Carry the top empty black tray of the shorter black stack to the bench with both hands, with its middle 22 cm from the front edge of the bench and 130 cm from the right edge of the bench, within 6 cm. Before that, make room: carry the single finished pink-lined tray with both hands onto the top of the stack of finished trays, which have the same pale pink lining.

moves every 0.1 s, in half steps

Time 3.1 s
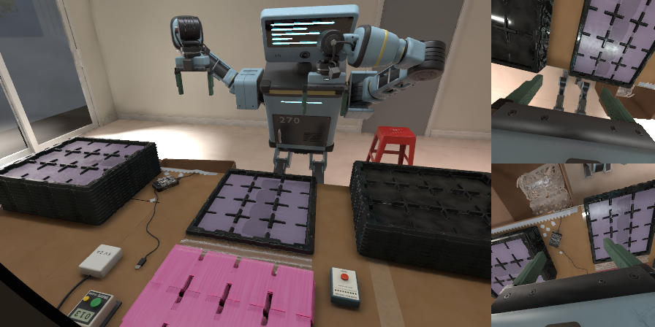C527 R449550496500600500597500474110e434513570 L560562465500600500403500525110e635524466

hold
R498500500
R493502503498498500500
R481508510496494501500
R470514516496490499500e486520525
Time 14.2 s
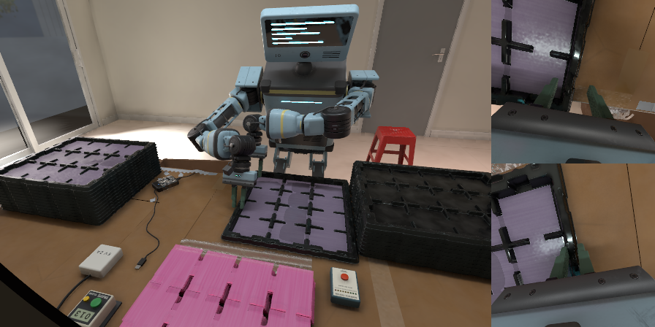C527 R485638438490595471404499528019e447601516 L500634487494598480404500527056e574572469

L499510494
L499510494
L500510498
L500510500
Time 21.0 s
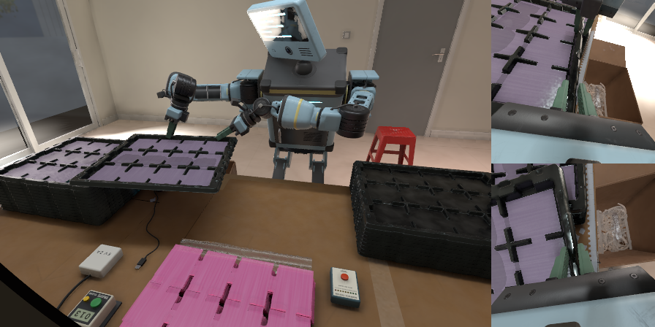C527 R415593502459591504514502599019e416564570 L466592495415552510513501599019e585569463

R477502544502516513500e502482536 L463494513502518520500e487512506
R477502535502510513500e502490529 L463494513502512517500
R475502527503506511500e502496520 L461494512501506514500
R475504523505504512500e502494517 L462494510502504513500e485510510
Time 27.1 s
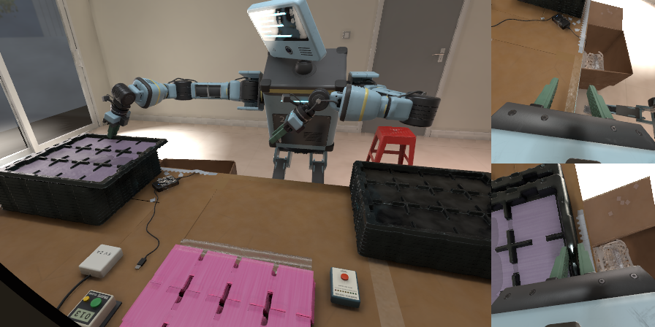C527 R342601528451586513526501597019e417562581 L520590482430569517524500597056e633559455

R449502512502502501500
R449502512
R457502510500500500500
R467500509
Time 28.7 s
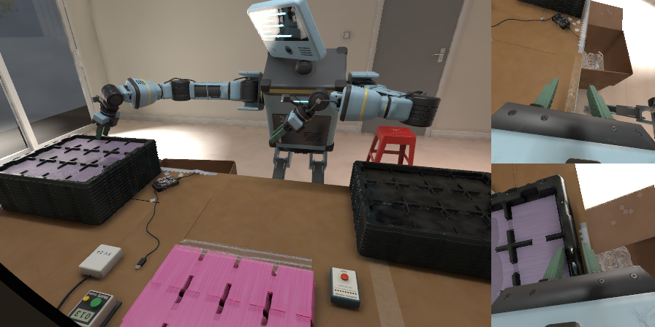C527 R330602531451586512526501597041e416561572 L520590482430569517524500597056e633559455

hold
hold
hold
R500494500500500500506
R500480500
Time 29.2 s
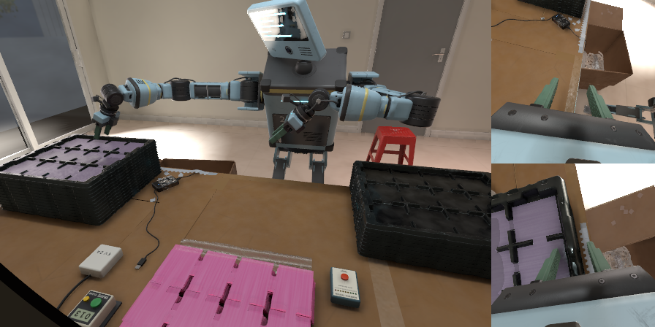C527 R329601531451586512526501597056e416560573 L520590482430569517524500597056e633559455

R501466498
R507454492
R510454490
R508474493
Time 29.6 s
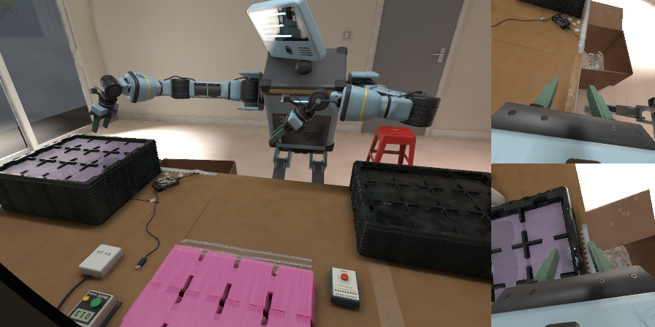C527 R331592529451586512526502597056e416559571 L520590482430569517524500597056e633559455

hold
hold
hold
R500500500 E503500
E519502
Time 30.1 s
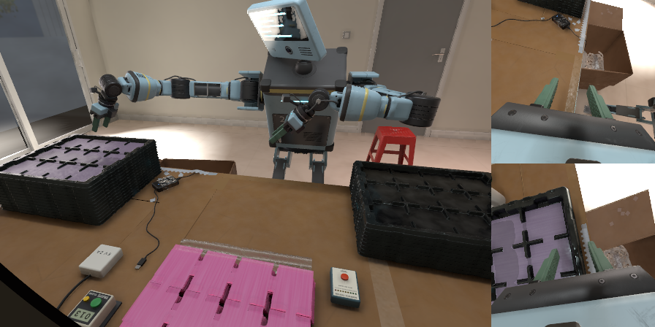C527 R331592530451586512526501597056e416558571 L520590482430569517524500597056e633559455

E545504
E578508
E609511
E634513
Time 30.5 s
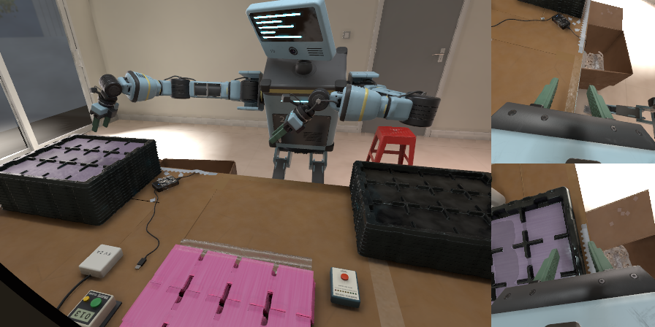C527 R331592530451586512526501597056e416558571 L520590482430569517524500597056e633559455

E649514
E654515
E650514
E634513
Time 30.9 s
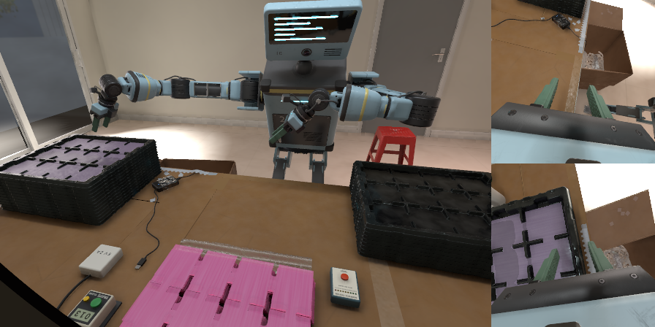C527 R331592530451586512526501597056e416558571 L520590482430569517524500597056e633559455

E610511
E578508
E545504
hold
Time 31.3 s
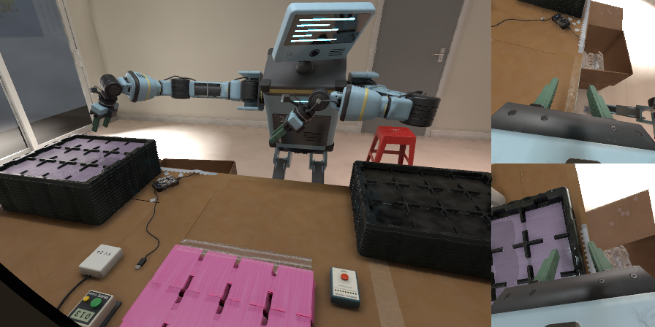C527 R331592530451586512526501597056e416558571 L520590482430569517524500597056e633559455

hold
hold
hold
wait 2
R514498475496500501500 L516502495499500498500
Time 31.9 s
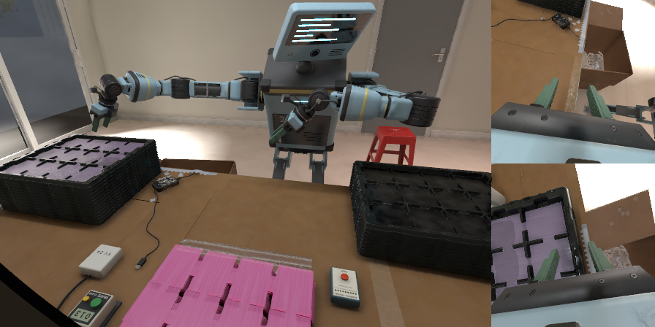C527 R331592530451586512526501597056e416558571 L520590482430569517524500597056e633559455

R529496446490500499500 L534504492
R551492417487500496500 L555506485497500495500
R570492400481500492500 L568508483499500491500
R587496399480498490500 L577508482497500489500
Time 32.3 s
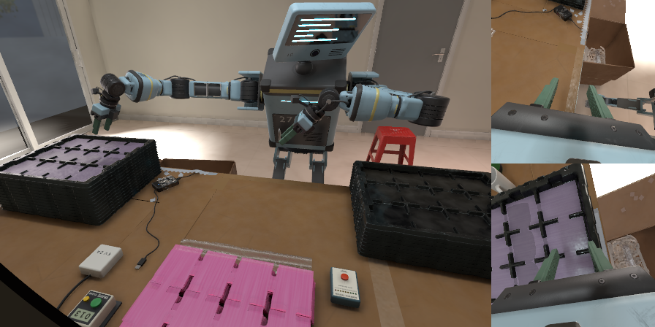C527 R341591513453588503526510596056e416558568 L530591479433572516524501597056e643560457

R597500408480498490500 L579510482497502489500e566492522
R606500415483498488500 L579510482497502489500
R610502421483498486500 L577510482498500487500
R614504428486496483500 L574512483496500486500
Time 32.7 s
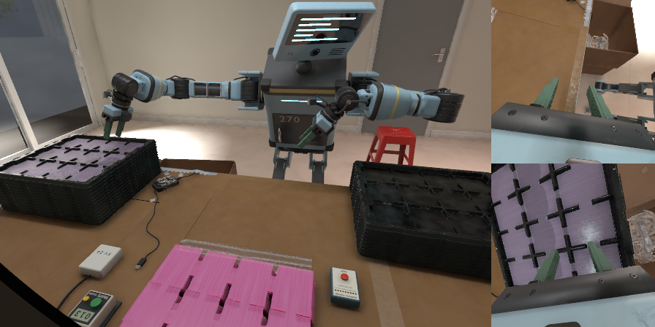C527 R363590494460591491526521594056e416558567 L548593475439578515524500597056e657559462

R618504436486496483500 L572510484496502486500
R623504446487496481500 L574508485496502484500
R629502456489494480500 L574508485496500484500
R630502465491494481500e503488497 L574510483496500484500e545490531
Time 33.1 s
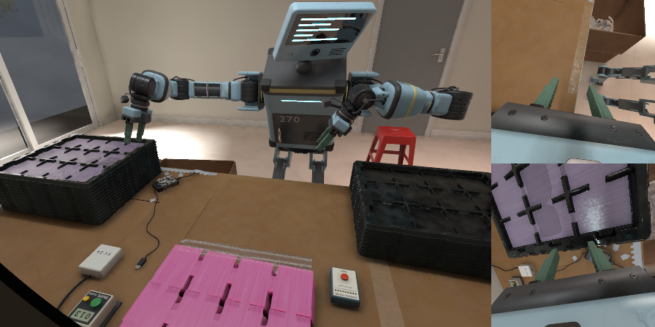C527 R389591482472594481526526593056e416559566 L563595472448585513525501597056e668559468

R633502470492494479500e502484494 L574510483496502484500
R634502474492494477500 L574508485496502484500
R635504477494494477500 L574508485496502484500
R634504478497494476500 L572508484495500484500
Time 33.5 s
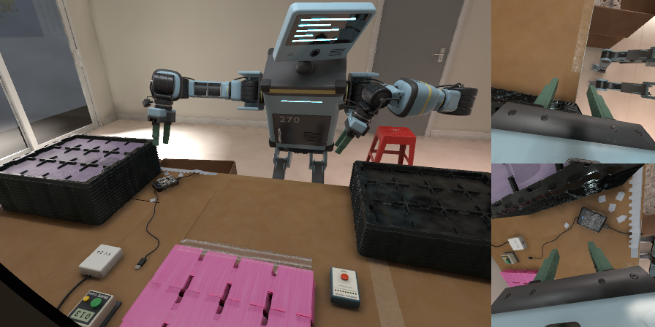C527 R418591476487596475526527593056e417557563 L580597468458590511526501596056e678558476

R636504481497494476500 L571508486495500484500
R637506483497494474500e505492470 L571506488496502484500
R634504485499496475500e505490464 L571506488496502484500
R636502487501496475500e507494458 L569506488496500484500
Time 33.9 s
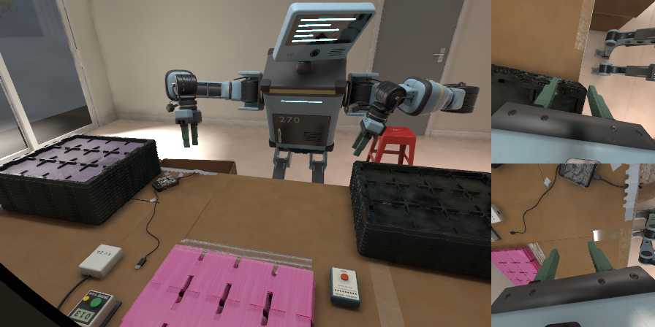C527 R447592472505596473527524593056e417555556 L595598466469595508527501596056e685559483

R635506489501494475500e511494451 L569506488496500486500
R635506491501494475500e514492448 L568506490496502486500
R636502492502496473500 L568502490496502486500
R636502492502496473500 L567504491496500486500
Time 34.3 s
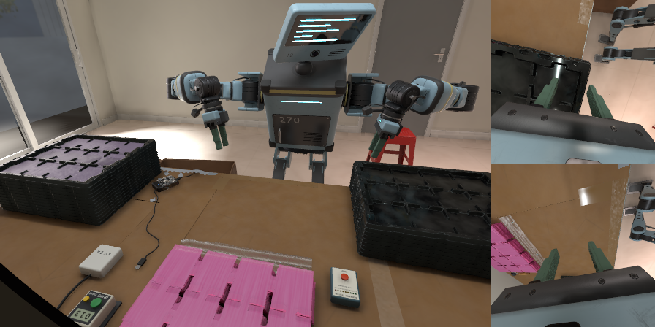C527 R476593469523594475528518594056e420554545 L610599463478597505528501596056e691560491

R634504493502496473500 L567504491498500487500
R633504495501496475500e526500437 L566504491498500487500
R635504496503498476500e531496432 L564504490497500489500
R637504498503498476500e541502429 L564506490497502489500
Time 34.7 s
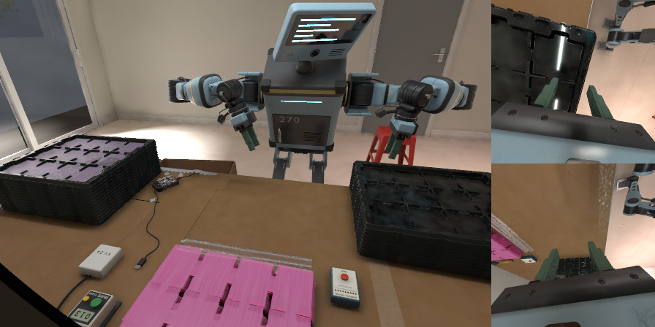C527 R506594468540589477529511595056e426554530 L624600461487599503528501596056e696561499

R634504501503498476500e543506429 L563506492497502489500
R631504509503498476500e548508431 L559506491497500491500
R631506515503500478500e550510434 L557506492499500491500
R630506519500500479500e558508434 L557506492499500491500
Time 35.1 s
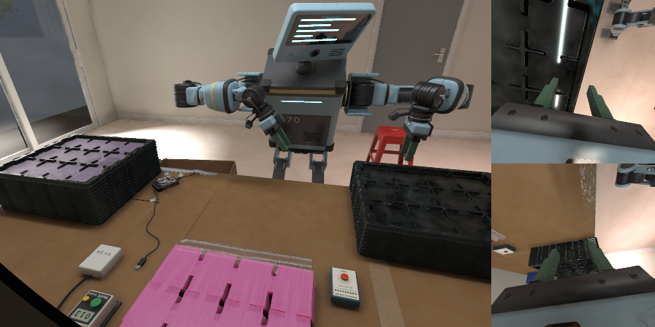C527 R535595469555581480529504596056e437555515 L637602460494600502529500596056e699562506

R630508519500500479500e564512434 L555506492498500493500
R631508517500500481500e573516432 L551508491498502493500
R631510515499500483500e583514434 L549510490498502493500
R631510511496500484500e590514438 L549512490
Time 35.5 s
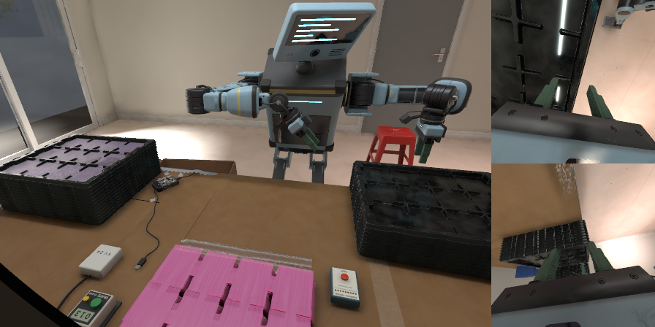C527 R563597473565573480530500596056e453558500 L649603458499600500530500595056e701562512

R630512505494500486500e599522443 L547516491
R630512498496500486500e608530449 L543516490
R628514493495500488500e609532458 L538516491
R616520490496500493500e608528468 L536516492
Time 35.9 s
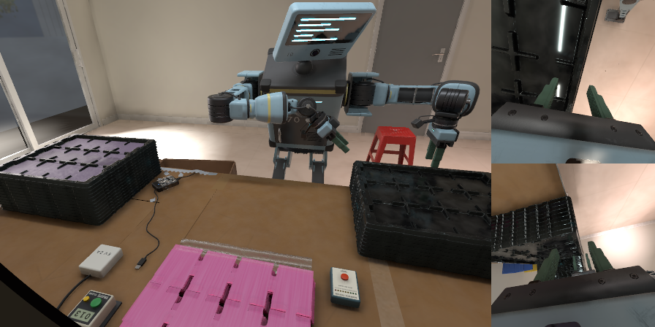C527 R592600473572566478529500596056e476563489 L658607456500600500530500595056e703563517

R602524487e594522479 L529514494
R582526483e581520487 L522510496
R562530481498502499500e562522494 L516508496
R540530485e540518498 L511504497
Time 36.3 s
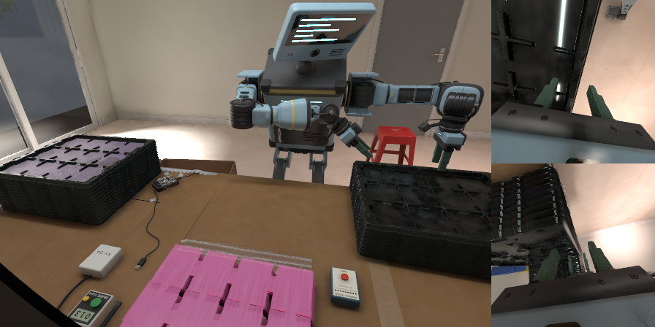C527 R610606471573565478529500596056e494568486 L663609455500600500530500595056e703564520

R524526489e525516499 L507502498
R512514493
hold
hold
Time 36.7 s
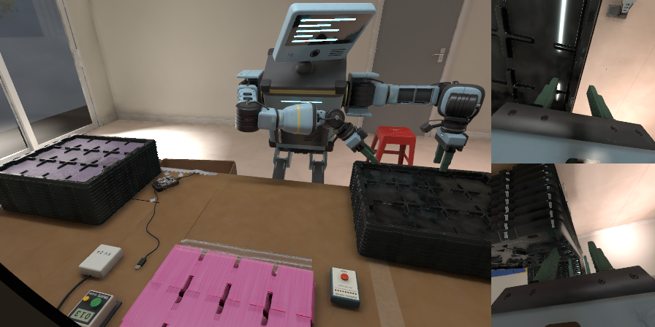C527 R614609469573565477530500595056e498570486 L664610454500600500530500596056e703564520

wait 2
R498502499
R498504499500498500500 L499504502500498500500
R498506499 L499508504
R498508501500498500500 L499510504500498500500
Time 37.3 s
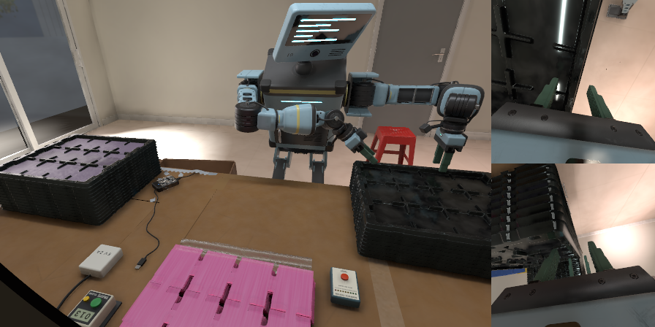C527 R614610469573565478529500596056e497570486 L664610455500600500529500596056e703564520

R498508501 L499510502
R498508499 L500510500
R500508500 L500510500
R500508500 L500510500
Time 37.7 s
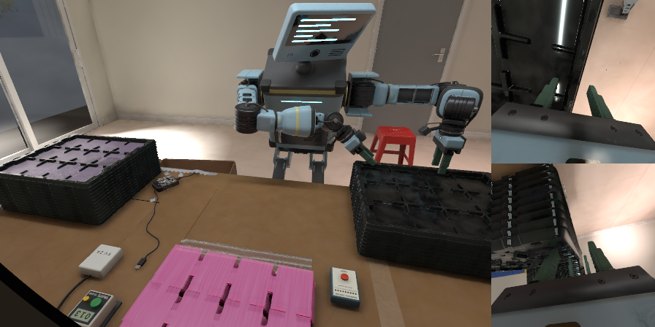C527 R613611469573565478528500596056e497572486 L664613455500600500528500596056e703564521

R500508500 L500510500
R500508500 L500508500
R500508500 L500508500
R500508500 L500510500
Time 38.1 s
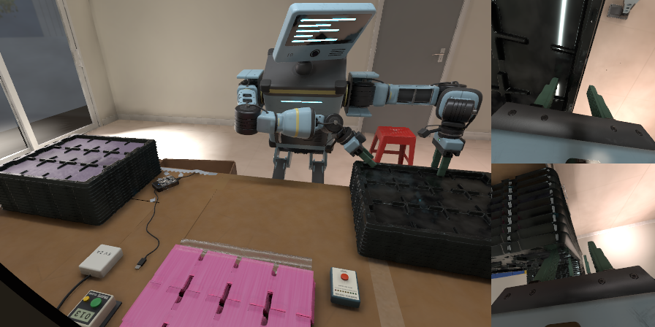C527 R613613469573565478528500596056e497573486 L664614455500600500528500596056e703564521

R502508501 L500510500
R502508501 L500510500
R500498500 L500500500
hold
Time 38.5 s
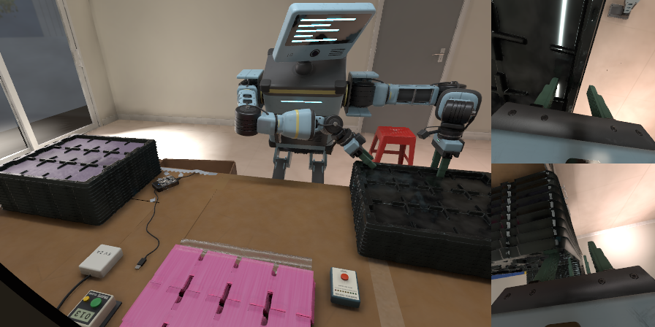C527 R613614469573565478528500596056e497574486 L664615455500600500528501596056e703564521

hold
hold
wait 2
R500496500501500498474 L500496500500500500475
R500494500501500498460 L500492500500500500460
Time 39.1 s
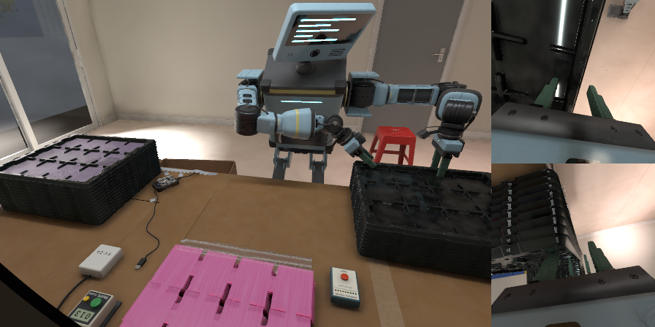C527 R613614469573564478528500596055e497573486 L664615455500600500528500596052e703564521

R500496500500500500460 L500494500500500500460
R500498500500498500460 L500498500501500498463
R501498502500498500500 L500500500
hold
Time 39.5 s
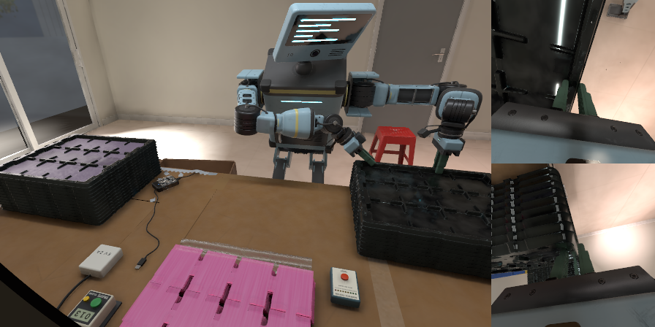C527 R613613469573564478529500596019e496573486 L664614455500600500528500596019e703564521

hold
hold
hold
R500484506 L496486499498498499500
R491470508 L487470500
